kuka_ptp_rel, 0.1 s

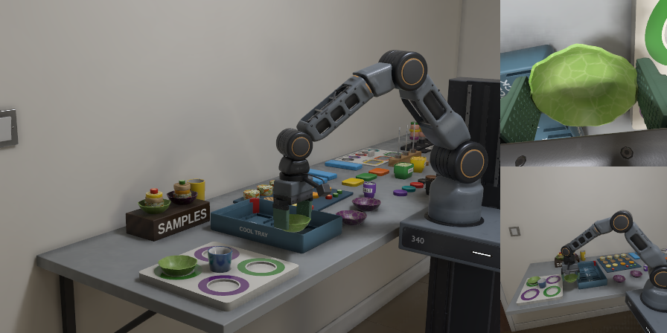R joints 30 32 94 1 54 60, 486 -246 105, 1 1 -100, 100 -1 1, 85. Torso joints 511. Base. Camera 1796 629 609, -77 -59 -23, -61 79 1

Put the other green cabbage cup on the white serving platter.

PTP_REL {A1 -0.05, A2 0.14, A3 -0.16, A4 -0.03, A5 0.06, A6 0.06}
GRIP(84.0)
SET_base({forward 1.9, left 0.0, turn_left -0.02})
